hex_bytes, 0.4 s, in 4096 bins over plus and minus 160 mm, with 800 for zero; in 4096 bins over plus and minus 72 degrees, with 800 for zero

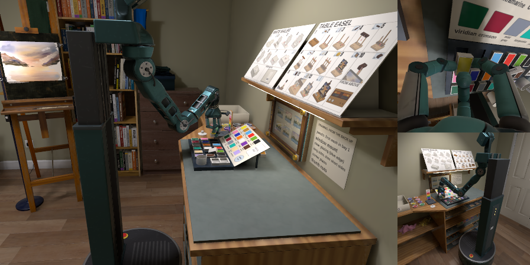R 96 474 1365, 0 97 -26, -23 -25 -94, 29, tips 0 -23 143, 20 12 154, 19 -11 99. Base. Camera 1361, 1 32 95, 100 -3 0

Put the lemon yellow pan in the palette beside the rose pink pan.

8117EF86C89C7D87DFE74800800800800800800800800800800800800
